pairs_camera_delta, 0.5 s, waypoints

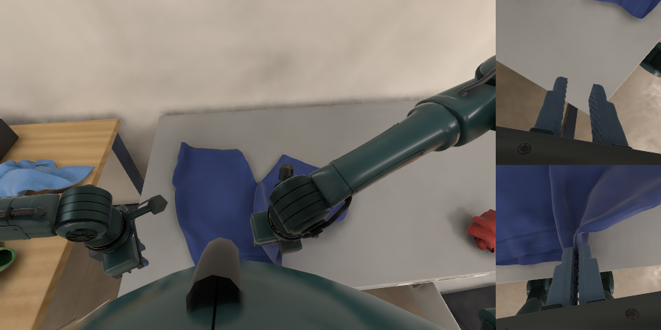R 60 147 491, -3 46 89, 98 -15 11, 4. L -225 190 498, 0 59 81, 43 73 -53, 24. Base. Head -6 49. Camera 801, 0 -66 -75

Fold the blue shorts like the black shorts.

R: position x=-15 y=+3 z=+0 rotation rx=+1.5 ry=-2.2 rz=-5.8 grip=+2 | L: position x=-2 y=+0 z=-1 | base forward=+0 left=+0 turn_left=+0.0
